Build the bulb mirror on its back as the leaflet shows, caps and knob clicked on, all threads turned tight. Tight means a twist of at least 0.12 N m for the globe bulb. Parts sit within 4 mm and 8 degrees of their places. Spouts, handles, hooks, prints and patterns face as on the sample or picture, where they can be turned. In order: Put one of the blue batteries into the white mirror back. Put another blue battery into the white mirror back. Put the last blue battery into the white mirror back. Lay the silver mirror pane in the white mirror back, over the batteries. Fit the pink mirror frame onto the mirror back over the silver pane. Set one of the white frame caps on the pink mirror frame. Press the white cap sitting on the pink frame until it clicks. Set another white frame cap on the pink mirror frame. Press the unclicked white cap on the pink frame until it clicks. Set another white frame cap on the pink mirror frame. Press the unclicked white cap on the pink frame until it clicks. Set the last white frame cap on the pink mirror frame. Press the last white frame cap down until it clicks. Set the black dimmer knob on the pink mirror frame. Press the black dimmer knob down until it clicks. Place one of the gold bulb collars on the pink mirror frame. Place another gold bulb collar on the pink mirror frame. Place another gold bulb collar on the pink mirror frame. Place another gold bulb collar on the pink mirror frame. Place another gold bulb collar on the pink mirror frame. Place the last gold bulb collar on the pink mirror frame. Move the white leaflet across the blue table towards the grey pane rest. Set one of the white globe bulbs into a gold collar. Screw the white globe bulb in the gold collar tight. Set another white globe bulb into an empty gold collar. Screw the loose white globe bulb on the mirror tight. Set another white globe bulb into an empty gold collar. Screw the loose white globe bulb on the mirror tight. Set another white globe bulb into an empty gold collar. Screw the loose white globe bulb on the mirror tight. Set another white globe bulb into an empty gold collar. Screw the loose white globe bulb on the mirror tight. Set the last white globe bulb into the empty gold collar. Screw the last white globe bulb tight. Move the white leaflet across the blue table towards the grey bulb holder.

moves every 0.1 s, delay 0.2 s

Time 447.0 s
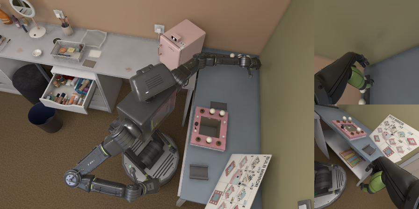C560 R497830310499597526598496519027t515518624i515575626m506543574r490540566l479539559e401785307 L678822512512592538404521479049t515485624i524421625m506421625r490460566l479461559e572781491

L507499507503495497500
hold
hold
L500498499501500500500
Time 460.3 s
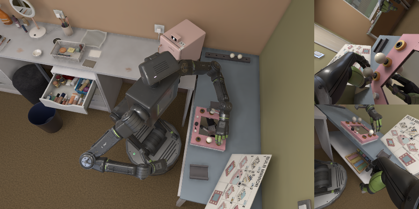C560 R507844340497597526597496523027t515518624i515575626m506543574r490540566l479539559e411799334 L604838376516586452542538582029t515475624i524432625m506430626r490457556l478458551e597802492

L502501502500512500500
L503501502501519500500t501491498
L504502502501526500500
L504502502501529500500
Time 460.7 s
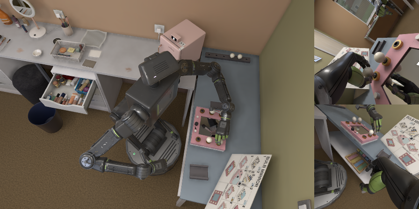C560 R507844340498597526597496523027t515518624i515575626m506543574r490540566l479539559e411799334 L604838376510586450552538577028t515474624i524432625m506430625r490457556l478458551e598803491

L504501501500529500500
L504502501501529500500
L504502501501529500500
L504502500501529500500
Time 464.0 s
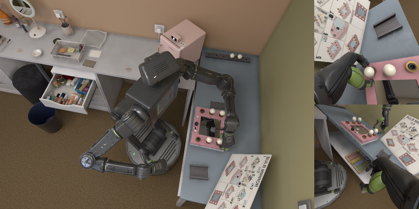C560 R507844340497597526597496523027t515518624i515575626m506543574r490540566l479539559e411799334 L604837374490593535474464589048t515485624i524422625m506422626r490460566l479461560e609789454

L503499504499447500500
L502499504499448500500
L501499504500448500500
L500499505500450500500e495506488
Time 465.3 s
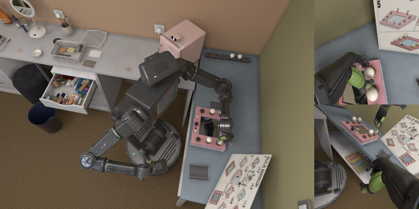C560 R507844340497597526597496523027t515518624i515575626m506543574r490540566l479539559e411799334 L605837375465593493409464480048t515485624i524422625m506422626r490460566l479461560e607793449

L500500501500508500500t500496500i500506500m500506500
L500500500500515500500t500497499i499501500m500502499
L500500499500525500500t500489497i499504498m500505497r500500498l500499498
L499500497500539500500t500482495i499507497m499508496r500500497l501500497
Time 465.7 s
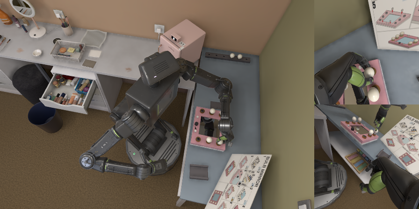C560 R507844340497597526597496523027t515518624i515575626m506543574r490540566l479539559e411799334 L605837375464593496407464489031t516478625i524432626m507432626r490460566l479461560e607792450

L498500497500551500500t500481495i499508498m499509497l501500497e506489510
L498500497500556500500i499508498m500510497r500500497l501499497
L497500497500557500500r500500497l501500498
L497500498500556500500l500500498
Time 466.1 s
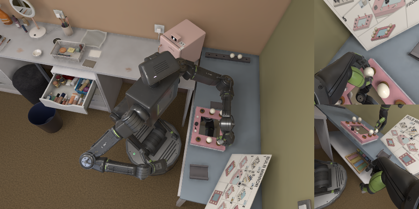C560 R507844340498597526597496523027t515518624i515575626m506543574r490540566l479539559e411799334 L605837374469593518419464546029t515476624i524432625m506432625r490460563l479461557e608789453

L496500499501556500500r500500497l500500498
L495500500501556500500
L495500501500557500500r499499497l500499498
L495500502500557501500
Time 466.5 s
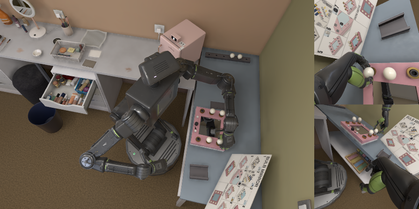C560 R507844340497597526597496523027t515518624i515575626m506543574r490540566l479539559e411799334 L604837374493593536480464591028t515476624i524433625m507433625r491460559l479460554e610787454

L496500503501557500500
L496500504501556500500m499509497r500499499l500499499
L497500505501555500500e499495488
L498500504500541500500e499496490
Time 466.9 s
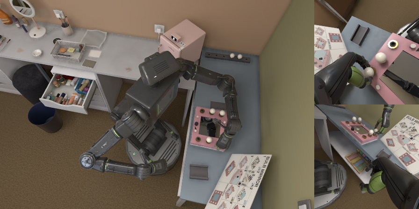C560 R507844340497597526597496523027t515518624i515575626m506543574r490540566l479539559e411799334 L603837374522593529555464575028t515476624i524433625m507433625r490459557l479459552e609786451

L499500503500525500500t501481495r500499499e499498494
L500500502500512501500
hold
hold
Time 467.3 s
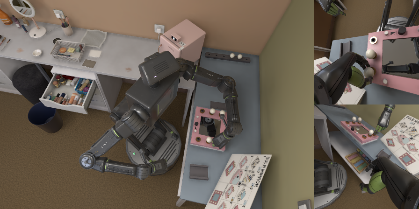C560 R507844340497597526597496523027t515518624i515575626m506543574r490540566l479539559e411799334 L603838374533593515585464539028t515476624i524433625m506433625r490458557l478459551e609784447

Lt500486497i499505499m500506498
L500499501500497499500t500495499i500502499m500502499
L500499500500490499500t500501500i500499500m500499500
L501499500500481500500t500503500i500497500m500497500
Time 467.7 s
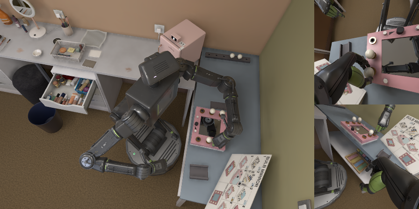C560 R507844340497597526597496523027t515518624i515575626m506543574r490540566l479539559e411799334 L603837374533593514586464536029t516477624i523433625m506433625r490458556l478459551e609784447

L502499499499467500500t500504500i500495500m500495500
L502499499499455500500t500505500i500493500m500493500r500500503l500501501
L503499499499450500500t500503500r500501504l501502506e503499512
L504499499499450500500t500501500i500497501r500502507
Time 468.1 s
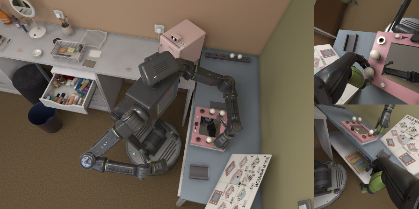C560 R507844340497597526597496523027t515518624i515575626m506543574r490540566l479539559e411799334 L603838374526593525567464565037t515481624i524429625m506429625r490458556l478459551e609785449

L503499500499450500500l500501502
L503499500499449500500t500499500r500501505l500500502
L504498501499449500500m501500500r500500502
L504499502499450500500r500500502
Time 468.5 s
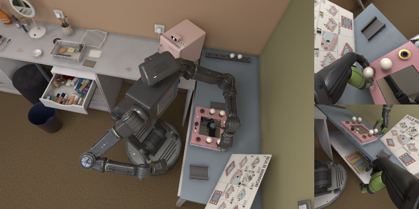C560 R507844340497597526597496523027t515518624i515575626m506543574r490540566l479539559e411799334 L604838374501593536504464593043t515483624i524424626m506424625r490460563l478461556e610785454

L503499503500450500500l500500502
L502499503500449500500e499502497
L502499503499449499500
L502499504499450499500
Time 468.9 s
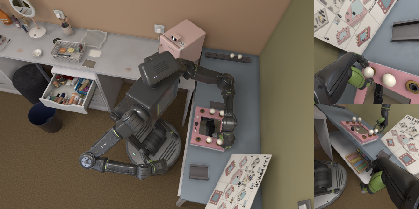C560 R507844340497597526597496523027t515518624i515575626m506543574r490540566l479539559e411799334 L604838374479593529446464576042t515482624i524424626m507425625r490460566l478461558e609788455

L501499504499450500500
L501499505499452500500
L500499504500462500500e496505491
L500499503500475500500e498501493
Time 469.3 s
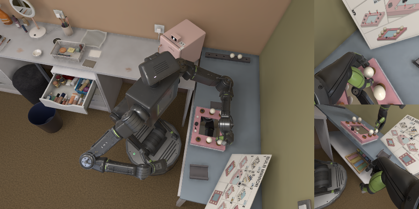C560 R507844340497597526597496523027t515518624i515575626m506543574r490540566l479539559e411799334 L604837375465594504407465510042t515482624i524424626m507425625r490460566l478461559e608790452

L500499501500488500500
hold
L500499501
hold
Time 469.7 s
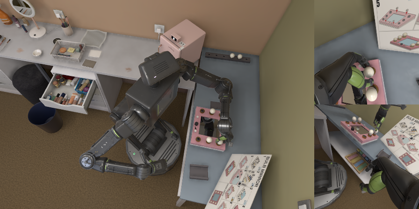C560 R507844340497597526597496523027t515518624i515575626m506543574r490540566l479539559e411799334 L604838375465594493409465480042t515482624i524424626m507425625r490460566l478461559e607792449

Lt500494500i500507500m500506500
Lt500498500i500502500m500501500
L501499501500502500500t500492499i500504499m499504499r500500499l501500499
L501499500500505500500t500496500i500506500m500505500r499500500l501500500
L501500500500508500500i500505500m500504500
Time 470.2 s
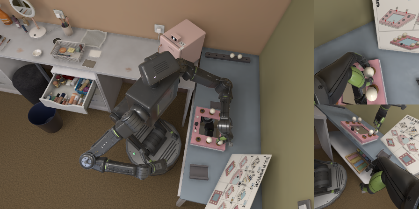C560 R507844340497597526597496523027t515518624i515575626m506543574r490540566l479539559e411799334 L604838375465594493408465481036t515479624i524428626m507427625r490460566l478461559e607792449

L501500500500515500500t500502500i500502500m500499500r500500501
L500500499500525500500t501493498i499501499m500501499r500500499
L499500498500539501500t501485496i499504498m500505498r500500497l500500497
L499500498500550501500t500486497r500500497
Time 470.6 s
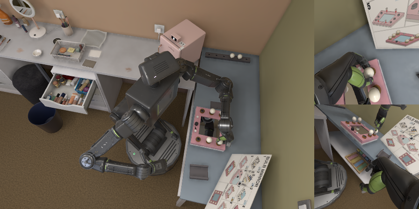C560 R507844340497597526597496523027t515518624i515575626m506543574r490540566l479539559e411799334 L605838375465594500406465498032t515478624i524432626m506430625r490460566l479461559e607791450

L499500497500556500500t500486497i500506499m500506499r500500497l501500497
L498499498500556500500t500484496m500506498r500500497l501499498e504490506
L497500498500556500500t500482496i499507499m500507498l501499498
L497500498500557500500r500500497l500500498
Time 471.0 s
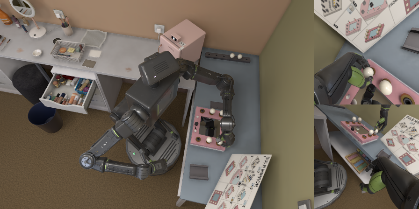C560 R507844340498597526597496523027t515518624i515575626m506543574r490540566l479539559e411799334 L604838374473593524430464562029t516476624i524432625m506431625r490460562l479461556e609789454

L497500499500557500500l500500498
L496500500500557500500t499482495r500499497l500500498
L496500501500556500500l500499498
L497500502500556501500
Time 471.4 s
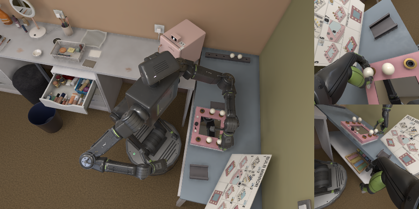C560 R506844340498597526597496523027t515518624i515575626m506543574r490540566l479539559e411799334 L604838374501593536501464593029t516476624i523433625m507432624r490460559l479460553e610786454

L497500503501557501500r500499498l500499499
L497500503501555500500
L498500502500541500500
L499500502500526501500r500498499l500499499
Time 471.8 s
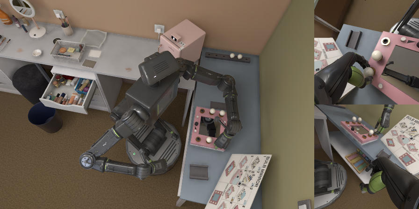C560 R507844340498597526597496523027t515518624i515575626m506543574r490540566l479539559e411799334 L603838374527593524570464562028t516476624i523433625m507432624r490459557l478459552e609785450

L499500501500513501500
hold
hold
L500499501500500500500
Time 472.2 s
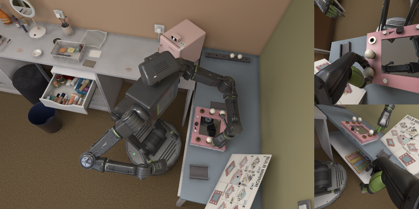C560 R507844340497597526597496523027t515518624i515575626m506543574r490540566l479539559e411799334 L603838375533593513587464535028t516476624i523433625m507432624r490457556l478458551e609785447

hold
Lt498483495i500506498
hold
L500499501500500500500
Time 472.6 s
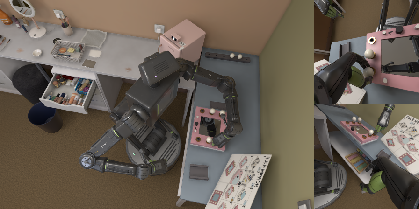C560 R507844340497597526597496523027t515518624i515575626m506543574r490540566l479539559e411799334 L603838375533593513587464535028t516475624i523433625m507431625r490457556l478458551e609785447

hold
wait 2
Lt498484496i499506499
L499499500500498500500t499492498i499503499m500503499
L499500499501496500500t500501500i500499500m500499500
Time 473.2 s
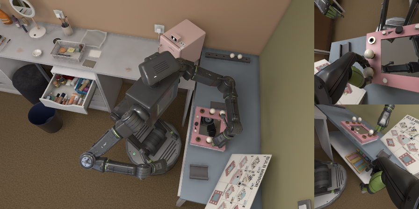C560 R507844340497597526597496523027t515518624i515575626m506543574r490540566l479539559e411799334 L603838375533593513587464535028t515475624i524432625m507431625r490457556l478458551e609785448

L499500498500490500500t500502500i500498500m500498500
L500499498500481500500t500503500i500495500m500496500
L501499499500467500500t500503500i500495500m500496500
L502499499499456500500
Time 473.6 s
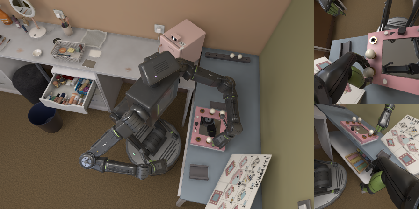C560 R507844340497597526597496523027t515518624i515575626m506543574r490540566l479539559e411799334 L603838374532593516584464541032t515478624i524431625m507430625r490457556l478458551e609785447

L503499499499450499500
L503499500499449500500t500501500i500499500m500499500r500502504l501502503e502500511
L503499500499450500500t500501500i500499500r500501504l501503505
L504499500499450500500i500498500r500502507l500501503
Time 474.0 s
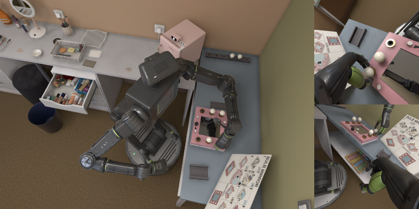C560 R507844340497597526597496523027t515518624i515575626m506543574r490540566l479539559e411799334 L603838374518593531545464581039t515481624i524426625m507426625r490457556l478458551e609787451

L504499501499450500500l501502503
L504499502499449500500r500500504l501502503
L503499503499449500500r500500502e499503500
L502499503500450500500m499499500r500500502l500500502
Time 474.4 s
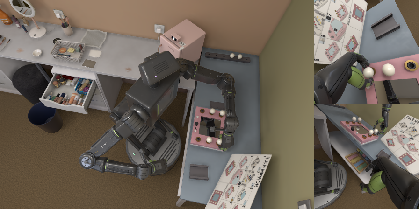C560 R507844340497597526597496523027t515518624i515575626m506543574r490540566l479539559e411799334 L604838374495593535487464592041t515481624i524425625m507425625r490459562l478460555e609787455

L503499503500449500500
L502499504499449500500r500500501e497505493
L501499505499449500500l500499501e497505492
L501499505499452500500
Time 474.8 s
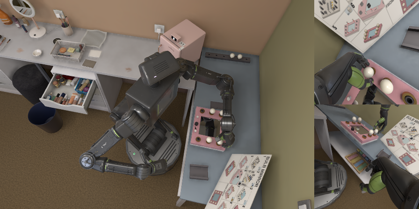C560 R507844340497597526597496523027t515518624i515575626m506543574r490540566l479539559e411799334 L604838374470593520421464550042t515481624i524424625m506424625r490460565l479462558e608790454

L500499504500463500500
L500499502500476500500e499499493
L500499501500488500500
L500499501
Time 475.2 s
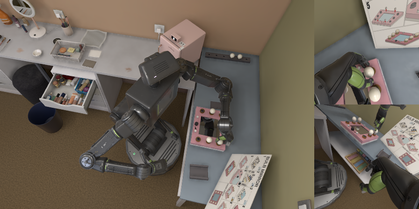C560 R507844340498597526597496523027t515518624i515575626m506543574r490540566l479539559e411799334 L604838375464593497407464495042t515481624i524424625m506424625r490460566l479461559e607793450

hold
hold
L501499501500502500500t500490500i499511500m500511500
L501499501500503500500t500496500i499501500m500501500
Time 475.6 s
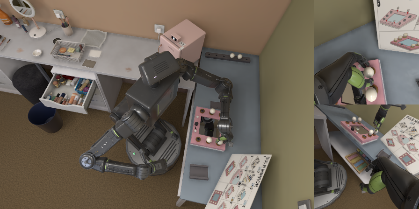C560 R507844340497597526597496523027t515518624i515575626m506543574r490540566l479539559e411799334 L604838375465593492409464480042t515481624i524424625m506424625r490460566l479461559e607792449

L502499501500504500500t500497500i500502500m500502500
L502499501500507500500t500501500i500504500m501500500
L501499500500515500500t500501500i500504500m500499500
L500500499500526500500i500504500m500499500
